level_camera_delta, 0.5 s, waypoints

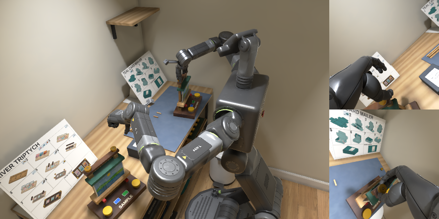R 46 743 1322, 0 100 0, -8 0 100, 20, tips 14 29 124, 24 64 125, 6 64 125, -10 43 56, -22 42 51. L -248 684 806, -21 96 16, 75 26 -60, 55, tips 15 -12 124, 23 -82 125, 7 -82 125, -10 -40 66, -22 -39 60. Base. Camera 1860, -4 59 80, 100 7 0

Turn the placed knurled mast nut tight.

R499500500501547499485t503513497i499494498m500494498r500499500l501500500 L499500499500500500501t500500500i500500500m500499500r500500500l500500500 B500500500
